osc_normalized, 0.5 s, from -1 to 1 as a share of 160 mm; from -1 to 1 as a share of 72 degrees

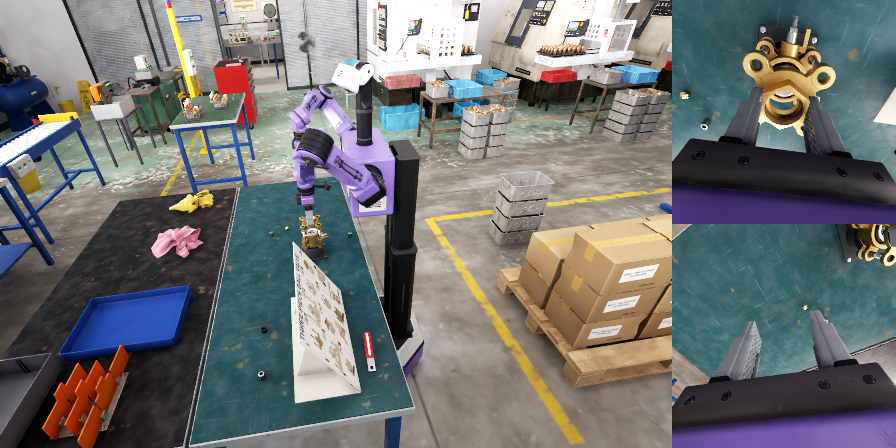R 300 -140 331, 0 0 -100, 25 97 0, 55. L 297 82 185, 0 0 -100, -6 100 0, 46. Base. Camera 236 1339 982, -3 -83 -55, -100 8 -6

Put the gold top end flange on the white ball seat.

[0.000, 0.000, 0.000, 0.000, 0.000, 0.000, -0.18, 0.000, -0.004, -0.006, 0.000, 0.000, 0.000, 0.24, 0.000, 0.000, 0.000]
